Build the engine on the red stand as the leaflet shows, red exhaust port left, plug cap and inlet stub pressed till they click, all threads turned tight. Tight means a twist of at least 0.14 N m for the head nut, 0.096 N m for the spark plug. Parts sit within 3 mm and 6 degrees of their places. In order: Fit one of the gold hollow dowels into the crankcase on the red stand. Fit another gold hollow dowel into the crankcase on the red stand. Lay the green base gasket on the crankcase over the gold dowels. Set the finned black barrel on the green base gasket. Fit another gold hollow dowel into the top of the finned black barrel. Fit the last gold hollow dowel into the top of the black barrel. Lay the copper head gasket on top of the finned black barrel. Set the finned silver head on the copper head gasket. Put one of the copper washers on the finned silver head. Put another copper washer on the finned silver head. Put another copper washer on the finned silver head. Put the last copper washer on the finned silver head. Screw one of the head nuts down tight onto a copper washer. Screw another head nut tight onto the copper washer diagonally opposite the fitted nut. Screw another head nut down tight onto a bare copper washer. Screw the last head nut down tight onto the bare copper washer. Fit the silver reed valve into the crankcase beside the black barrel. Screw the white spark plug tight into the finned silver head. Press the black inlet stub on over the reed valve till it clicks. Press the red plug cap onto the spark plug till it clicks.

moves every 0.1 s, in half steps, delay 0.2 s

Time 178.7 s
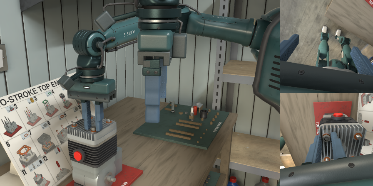C517 R470578426499600502402499521021e526513475 L508544368500600500515500599110e534486298

R500500500500378500500
R500500500501378501500e501502504
R500500500501380501500
R500498497500392500500
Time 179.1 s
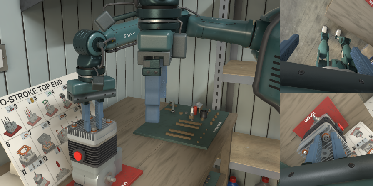C517 R470578426499600501416499446021e526515476 L508544368500600500515500599110e534486298

R499500499500412500479
R500500500500448500500
R501500501500480500500
R500500500
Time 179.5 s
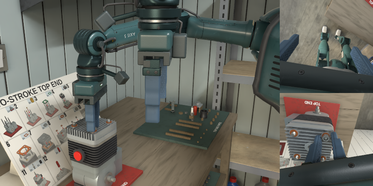C517 R470578426498600500489500401021e526516477 L508544368500600500515500599110e534486298

hold
hold
R500500500500548500500
R500500500500596500500
